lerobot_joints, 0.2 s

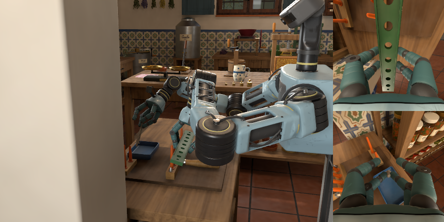R joints 48 26 -26 78 73 -69 51, 651 -113 160, 43 69 -58, 85 -52 1, 31, tips 19 -24 131, 19 24 131, -19 11 132, -19 -10 132. L joints 79 44 -69 126 75 -103 80, 419 123 169, 26 1 -97, -96 -4 -26, 31, tips 19 23 130, 19 -24 131, -19 -24 131, -19 23 130. Torso joints 648. Base. Camera 209 1132 579, 25 -93 -27, -97 -26 -1
{"right_j1.pos": 48.2, "right_j2.pos": 25.5, "right_j3.pos": -26.4, "right_j4.pos": 77.7, "right_j5.pos": 73.2, "right_j6.pos": -69.3, "right_j7.pos": 51.3, "right_grip.pos": 28, "right_thumb_x.pos": 18.6, "right_thumb_y.pos": -23.8, "right_thumb_z.pos": 131.0, "right_index_x.pos": 18.6, "right_index_y.pos": 23.6, "right_index_z.pos": 131.0, "right_middle_x.pos": -18.6, "right_middle_y.pos": 10.5, "right_middle_z.pos": 132.1, "right_ring_x.pos": -18.6, "right_ring_y.pos": -10.2, "right_ring_z.pos": 132.0, "left_j1.pos": 78.7, "left_j2.pos": 43.6, "left_j3.pos": -69.5, "left_j4.pos": 126.1, "left_j5.pos": 75.1, "left_j6.pos": -102.8, "left_j7.pos": 79.6, "left_grip.pos": 27, "left_thumb_x.pos": 18.6, "left_thumb_y.pos": 22.8, "left_thumb_z.pos": 130.1, "left_index_x.pos": 18.6, "left_index_y.pos": -24.0, "left_index_z.pos": 130.7, "left_middle_x.pos": -18.6, "left_middle_y.pos": -23.8, "left_middle_z.pos": 130.8, "left_ring_x.pos": -18.6, "left_ring_y.pos": 23.0, "left_ring_z.pos": 130.3, "t1.pos": 648.4, "forward.pos": 0.0, "left.pos": 0.0, "turn_left.pos": 0.0}

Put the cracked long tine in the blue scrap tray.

{"right_j1.pos": 47.5, "right_j2.pos": 25.0, "right_j3.pos": -25.6, "right_j4.pos": 76.7, "right_j5.pos": 72.2, "right_j6.pos": -66.1, "right_j7.pos": 52.2, "right_grip.pos": 28, "right_thumb_x.pos": 18.1, "right_thumb_y.pos": -23.8, "right_thumb_z.pos": 131.1, "right_index_x.pos": 18.6, "right_index_y.pos": 23.5, "right_index_z.pos": 130.8, "right_middle_x.pos": -18.6, "right_middle_y.pos": 1.4, "right_middle_z.pos": 128.6, "right_ring_x.pos": -18.6, "right_ring_y.pos": -1.3, "right_ring_z.pos": 128.6, "left_j1.pos": 78.7, "left_j2.pos": 43.6, "left_j3.pos": -69.5, "left_j4.pos": 126.1, "left_j5.pos": 75.2, "left_j6.pos": -102.9, "left_j7.pos": 79.6, "left_grip.pos": 14, "left_thumb_x.pos": 18.6, "left_thumb_y.pos": -9.3, "left_thumb_z.pos": 114.1, "left_index_x.pos": 18.6, "left_index_y.pos": 24.0, "left_index_z.pos": 96.8, "left_middle_x.pos": -18.6, "left_middle_y.pos": 24.1, "left_middle_z.pos": 96.9, "left_ring_x.pos": -18.6, "left_ring_y.pos": -24.0, "left_ring_z.pos": 99.3, "t1.pos": 648.4, "forward.pos": 0.0, "left.pos": 0.0, "turn_left.pos": 0.0}
